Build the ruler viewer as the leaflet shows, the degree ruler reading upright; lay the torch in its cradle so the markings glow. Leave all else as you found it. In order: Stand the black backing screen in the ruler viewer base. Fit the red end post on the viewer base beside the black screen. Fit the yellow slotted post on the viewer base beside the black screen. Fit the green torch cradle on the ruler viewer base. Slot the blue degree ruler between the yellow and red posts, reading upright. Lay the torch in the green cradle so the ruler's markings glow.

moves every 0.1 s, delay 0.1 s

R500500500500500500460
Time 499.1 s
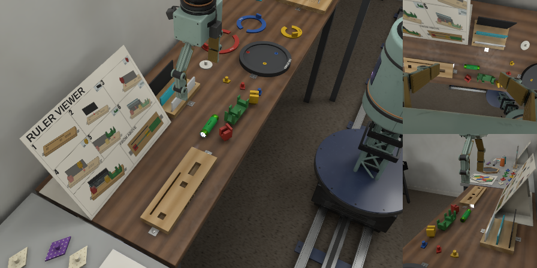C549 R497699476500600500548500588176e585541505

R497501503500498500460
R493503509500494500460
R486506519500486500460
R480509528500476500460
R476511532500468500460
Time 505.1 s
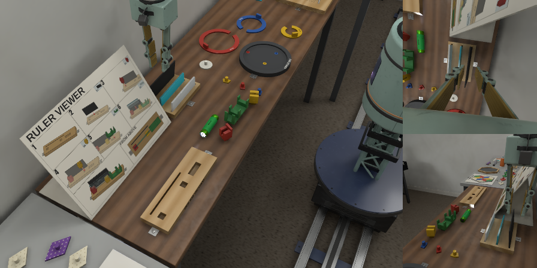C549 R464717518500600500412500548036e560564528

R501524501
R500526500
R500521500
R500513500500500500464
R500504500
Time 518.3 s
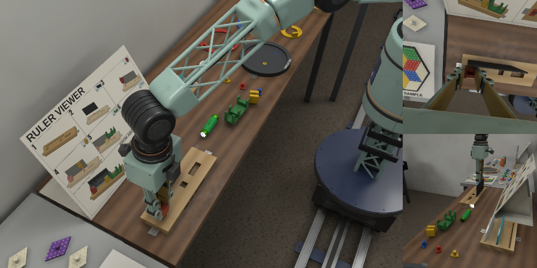C549 R472736391500600499548501588029e563608453

R500510500
R500509500
R500506500
R500503500500500501500
hold
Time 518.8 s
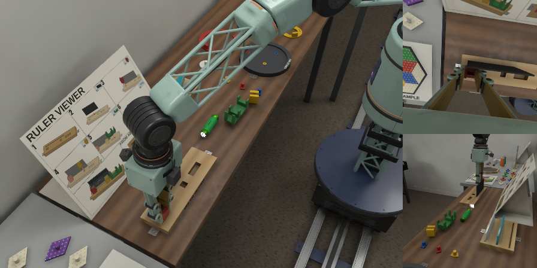C549 R473740391500600499548501588029e563610453

hold
R500503500500500499513
hold
hold
R500501500
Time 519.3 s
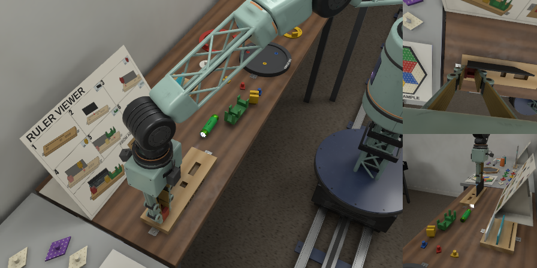C549 R473740391500600499548500588034e563610453

R500497500
R500490500
R500481500
R502464501
R505452504
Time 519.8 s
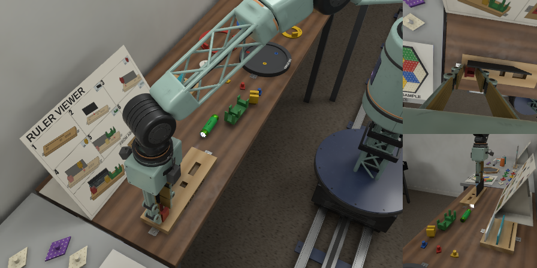C549 R473736391500600499548501588042e563608453

R513446512500502500500
R522453521500505500505
R532470530501508499500
R539488537501511499500
R541501543501514498500
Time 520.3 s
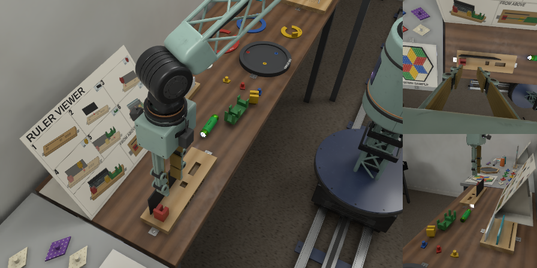C549 R482713400498600498554502584047e573581461

R540504547501515498500
R536507549501516498500
R535507551501517497500
R534507553501518497500
R532507553502518497500
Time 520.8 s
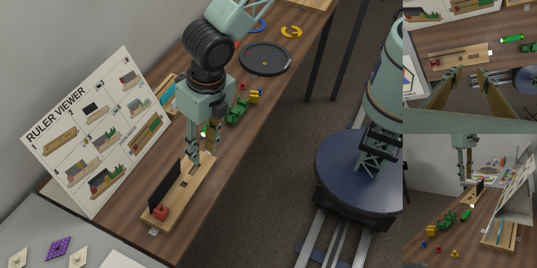C549 R502715425497600498575503566047e583557475

R531508553502519497500
R530507554502519497500
R530507555502518498500
R530507555502518498500
R530508554502518498500
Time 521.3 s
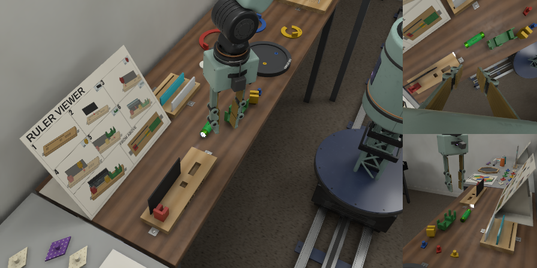C549 R518719454498600498593502536047e588544490

R528508554502517498500
R529508554502516498500
R528508554501516498500
R528509553501514498500
R526510550502512498500
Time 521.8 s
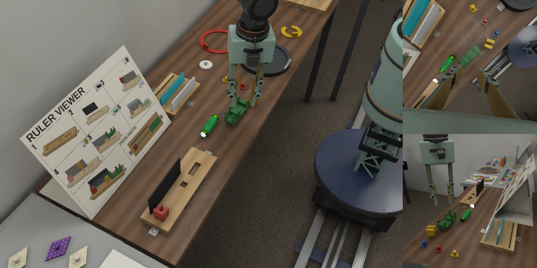C549 R535723487498600498600502502047e591535508

R522510542502510498500
R518511534502507498500
R512511523502504499500
R506510512
R502506504
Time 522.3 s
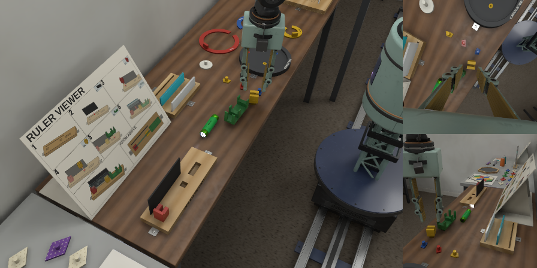C549 R544728505499600498599501489047e590534516

R500502501
R500500500501500499500
hold
R499501500
R500506501
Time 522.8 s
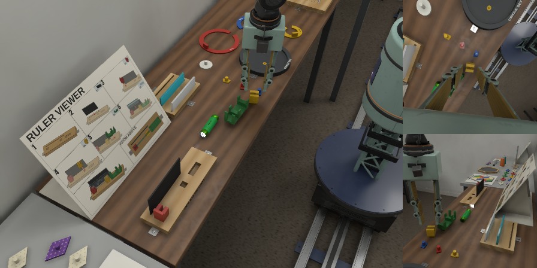C549 R545729506500600500599500488047e589535516

R500513501
R500521501
R501525500
R500521500
R500513500500500500460
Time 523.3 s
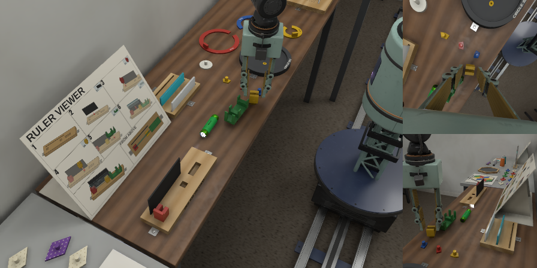C549 R545737506500600500599500488047e582541515

R500505500500500501460
R500502500500500500460
R500500500500500500461
hold
hold
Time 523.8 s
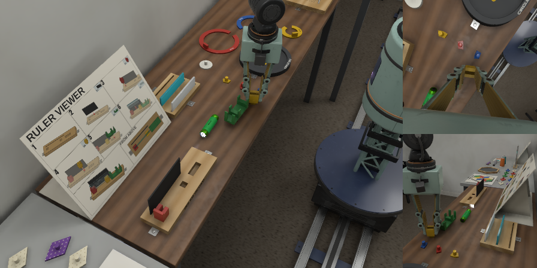C549 R545741506500600500599500488029e580544514

R501499500
R500491500
R500480499
R497463494
R492450486500499500500
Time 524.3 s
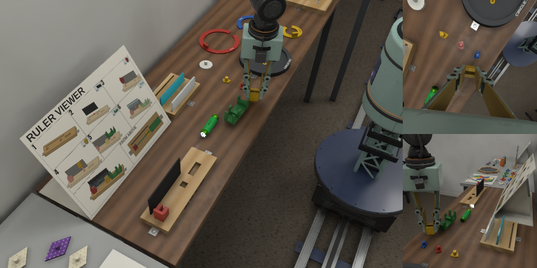C549 R545737506500600500599500488029e583541515

R486450471500494499500
R479461457500489499500
R473478447500483499500
R471491442500478500500
R469502440499476501500
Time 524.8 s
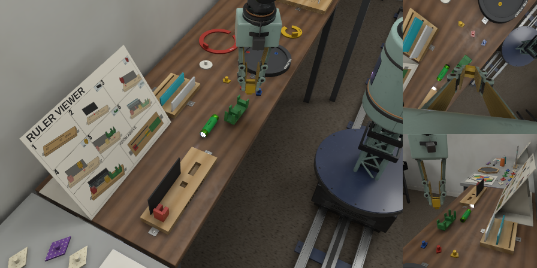C549 R537715489501600501600499504029e596531508

R470507440498476501500
R468509440497475501500
R466510441497475501500
R464509443498475501500
R461510445498475502500
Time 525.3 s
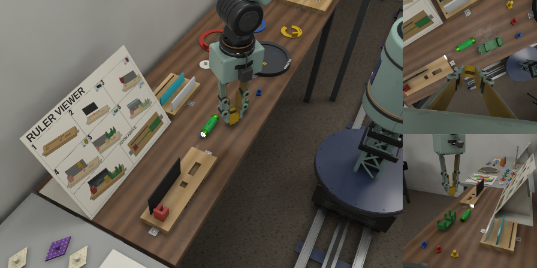C549 R519718454502600502586498552029e587547486

R459510447497476502500
R456510450497477502500
R455512453498479502500
R456515456498482502500
R463521463498487503500
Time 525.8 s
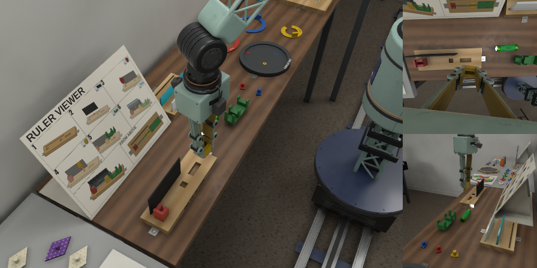C549 R497722427502600502557497582029e574569471

R473525473497492503500
R485523485497496503500
R494518495
R499510499
hold
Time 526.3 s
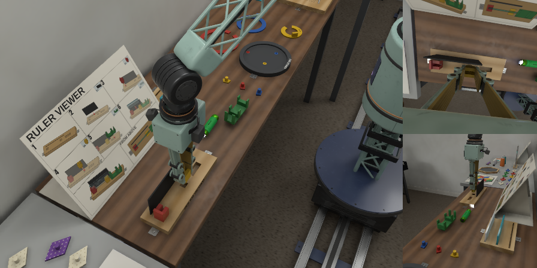C549 R487733417500600500548500588029e569580467

hold
hold
R500503500
R500506500
R500508500
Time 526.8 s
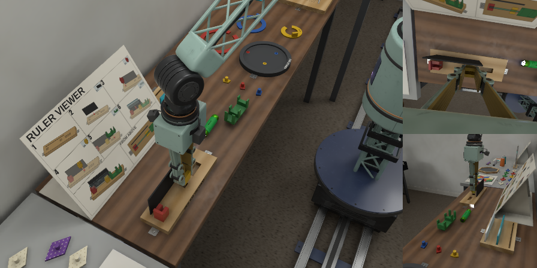C549 R487734417500600500548500588029e569580467

R500509500
R500509500
R500509500
R500508500
R500507500
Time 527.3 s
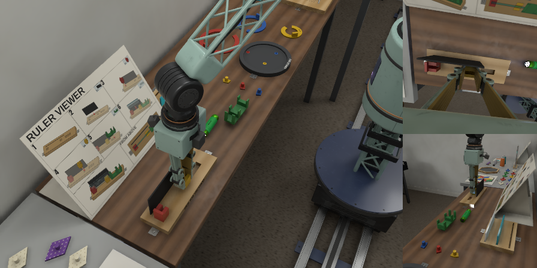C549 R487738417500600500548500588029e568583466

hold
hold
R500503500500500500513
hold
hold
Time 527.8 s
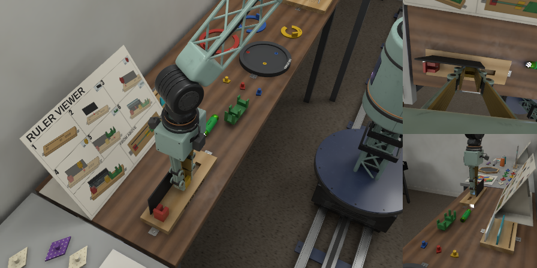C549 R487740417500600500548500588032e568584465

hold
hold
hold
R500494500
R500485500
R505473503500499500500
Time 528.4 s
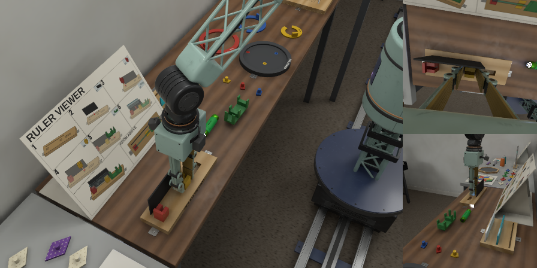C549 R487739417500600500548500588042e568583466

R512463509500496500500
R525465520500489500513
R538479532500479499500
R542493542501470499500
R539497550501465499500
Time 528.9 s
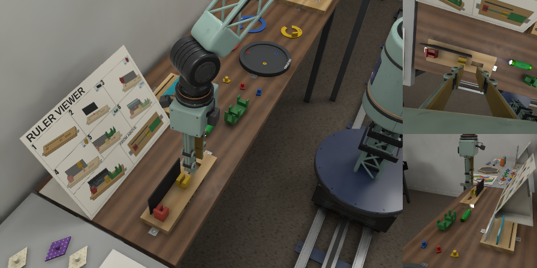C549 R497725425499600499532501595043e577566473

R534497552501464498500
R529498553502464498500
R526499552502465498500
R524499552502466498500
R523499553502466498500
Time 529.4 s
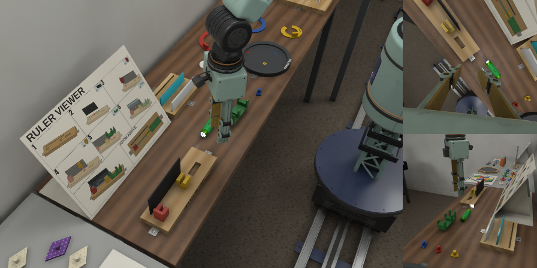C549 R514723453498600498467501594055e584549488

R523499553502467498500
R522501554502469498500
R520503548502475499500
R517505539502482499500
R512507526502490499500
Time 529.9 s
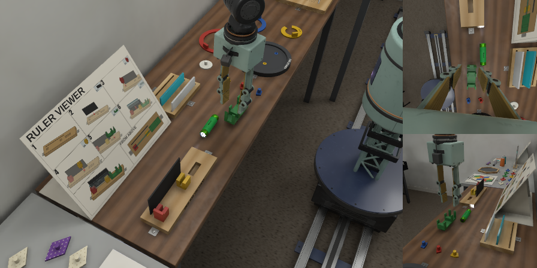C549 R527724483499600498419500558055e587539506

R506508515
R502505506
R500502502502500499500
hold
R500501500
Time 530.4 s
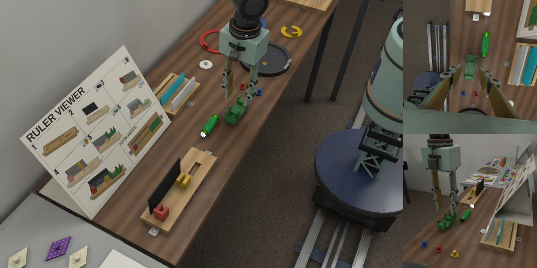C549 R529726489500600499415500553055e586540507

hold
hold
R501509500
R501520501
R500531501
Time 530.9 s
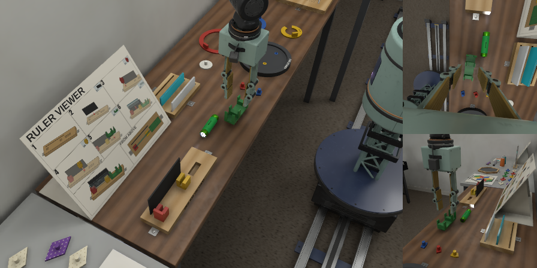C549 R529727489500600500415500553055e585541507

R500534500
R500528500
R500517500500500500460
R500507500500500501460
R500503500500500501460
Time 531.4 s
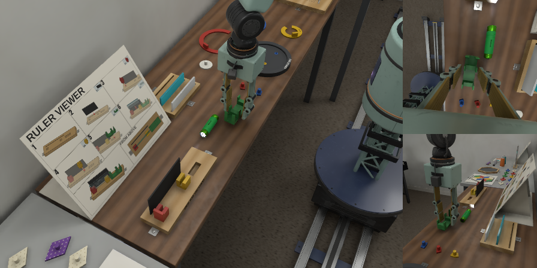C549 R529742489501600500415500553055e576551504

R501500500500500500460
R500499500500500500461
R500500500
R500498500
R500491500
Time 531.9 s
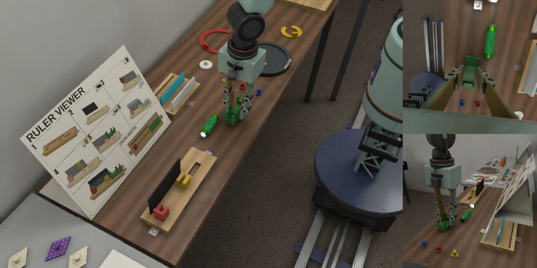C549 R529743489500600500415500553037e576551504

R499481498500501500500
R494470489500503500500
R487464480500507500500
R485471476500520499500
R486484478500532499500
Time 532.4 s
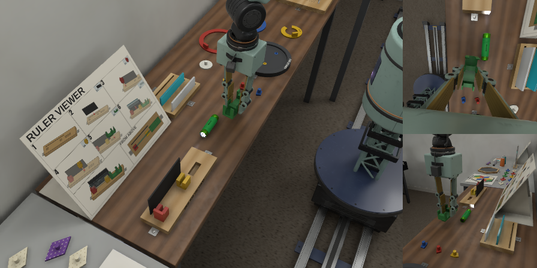C549 R526729483500600500421499561037e584543502

R486493479499538500500
R487495479499539501500
R488496481499539501500
R489498481499539500500
R488498481499539500500
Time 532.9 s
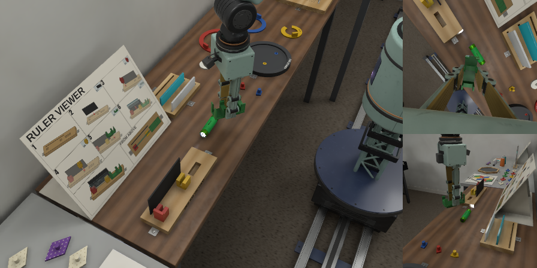C549 R519725472500600500481500598037e583546497

R488499481500538501500
R488499481500538501500
R488500480499538501500
R488501481499539501500
R488500481499539501500
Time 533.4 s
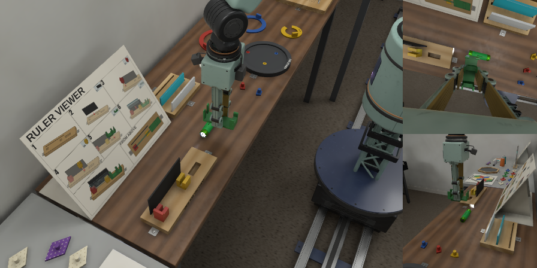C549 R513725461501600500551499586037e581550491

R488500480499538501500
R488502480500538500500
R488502480500539500500
R487502480499539501500
R487502480499539502500
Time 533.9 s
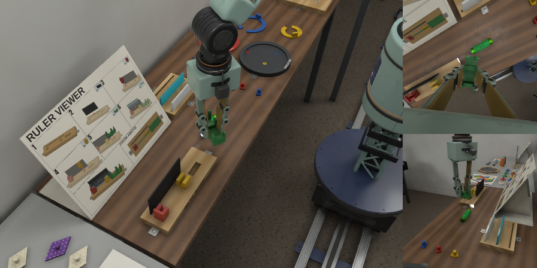C549 R506725451501600501596499529037e578556485

R487504479499538501500
R487505477499538501500
R485507476499536501500
R486513477500526501500
R488516481500515501500
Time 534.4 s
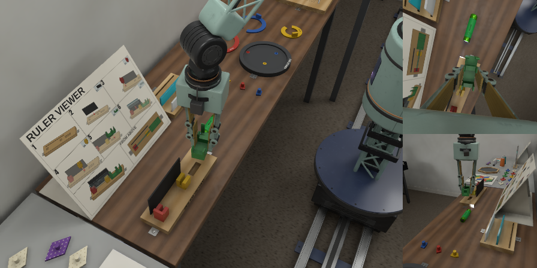C549 R499728438501600501592500461037e574565478

R493516488499507501500
R498512496
R499507499
R500502500
hold
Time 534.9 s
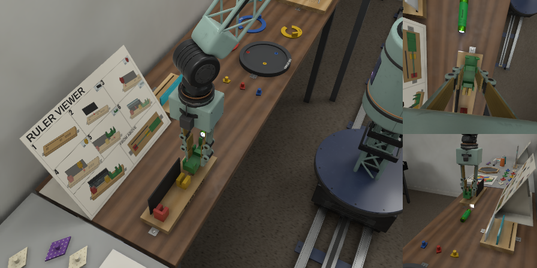C549 R496735434500600500588500452037e572570475

hold
R500503500
R501506500
R500509500
R500509500499500500500
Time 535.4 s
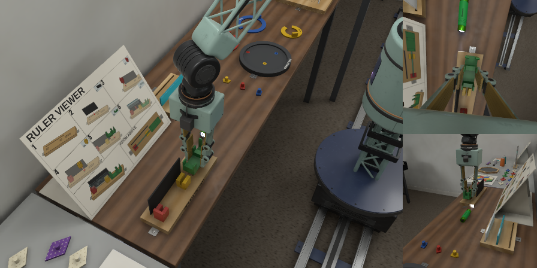C549 R496736434500600500588500452037e572570475

R500509500
R501509500
R500509500
R500507500
R500503500
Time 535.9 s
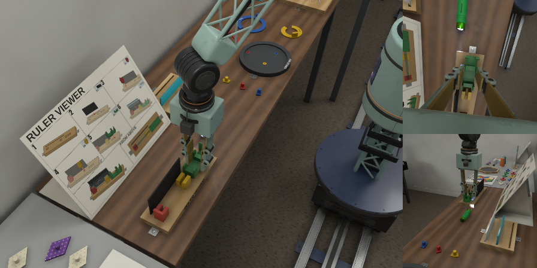C549 R496741434500600499588500452037e570573474

hold
hold
R500502500500500500513
hold
hold
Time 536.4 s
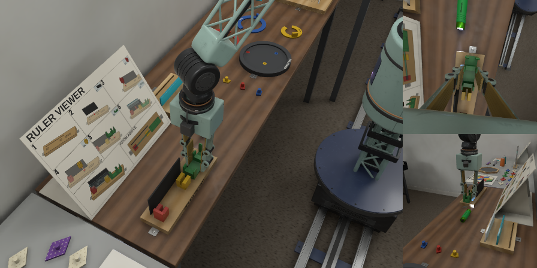C549 R496742434500600499588500452041e570573474

hold
R500497500
R500489500
R500473502
R501457503
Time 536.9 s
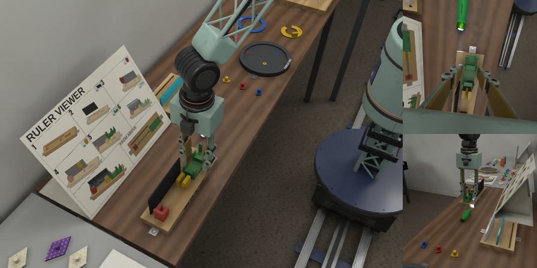C549 R496736434500600499588500452050e572570475

R502451512
R504456525
R502472540500500499474
R500490553
R495502560
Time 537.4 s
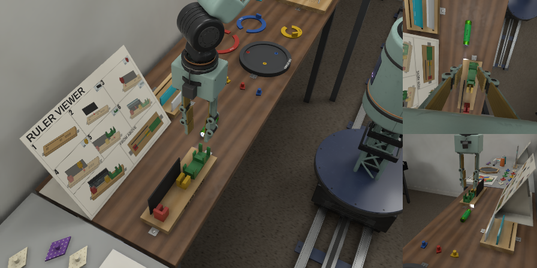C549 R497718447499600499588500452044e578556485

R489505561501500499500
R483504559
R479504558
R478504558
R477505556
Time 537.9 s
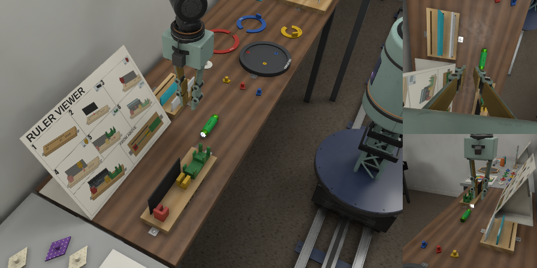C549 R488720482500600498588499452024e571555507

R477506555
R477507554
R479507548
R484508539502500501500
R489510528
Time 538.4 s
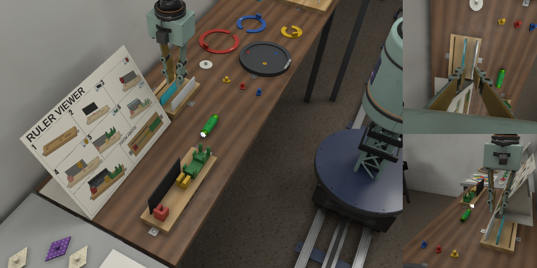C549 R477723507501600498588498452024e564560520

R493509516
R497507507
R499503501
hold
hold
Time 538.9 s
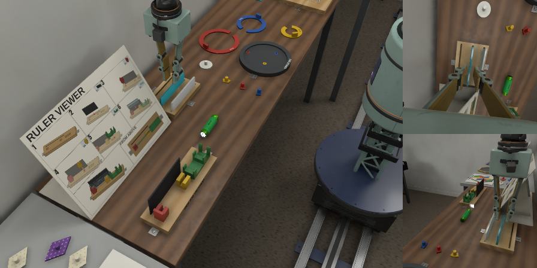C549 R474727513500600499588500452024e561563524

hold
R500506500
R500512500
R500520500500501500500
R501521500
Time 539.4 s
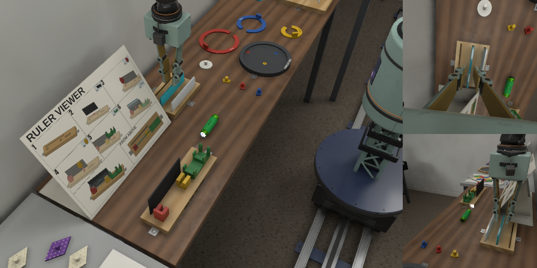C549 R474730513500600500588500452024e560564524

R501517500
R500511500500500500476
hold
hold
hold
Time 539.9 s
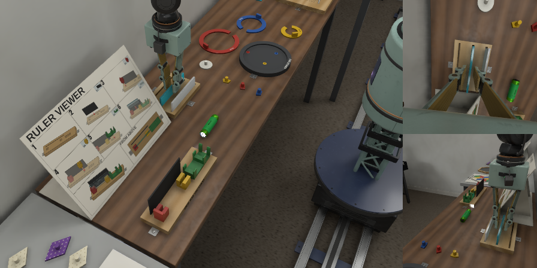C549 R474737513501600500587499451019e557569523

R500500500
hold
R500499500
R500491500
R500480499
